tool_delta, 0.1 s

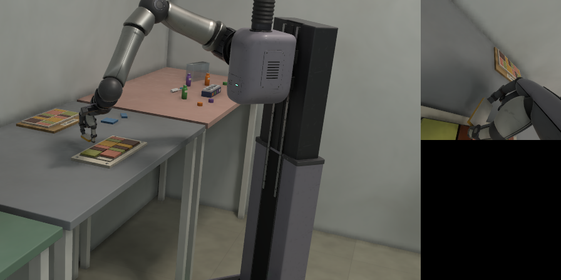R -332 554 1690, -1 100 8, -68 -7 73, 30, tips 13 6 105, 12 61 105, 6 36 54, -8 34 50. Base. Camera 605, 3 30 95, 100 -9 0

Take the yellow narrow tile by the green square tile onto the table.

R486563505501502486485t500514499i502488497m500500499r500500498 B500500500
